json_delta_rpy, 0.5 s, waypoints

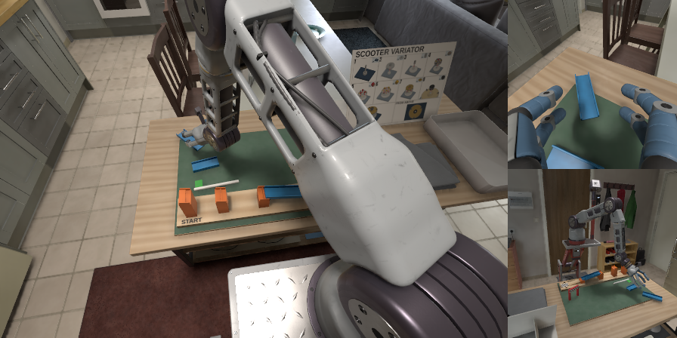R 804 306 113, 70 41 -59, 51 -86 1, 81, tips 18 -48 147, 18 48 147, -18 48 146, -18 -48 147. Base. Head -8 55. Camera 170 180 736, 57 -8 -82, -14 -99 0

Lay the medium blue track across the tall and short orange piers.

{"arm": {"position": {"x": 44.6, "y": 43.6, "z": -30.8}, "rotation": {"roll": 0.8, "pitch": -0.9, "yaw": 10.6}, "thumb": {"thumb_x": 0.0, "thumb_y": 0.7, "thumb_z": -0.5}, "index": {"index_x": 0.0, "index_y": -0.5, "index_z": -0.4}, "middle": {"middle_x": 0.0, "middle_y": -0.6, "middle_z": 0.0}, "ring": {"ring_x": 0.0, "ring_y": -0.1, "ring_z": 0.0}}}
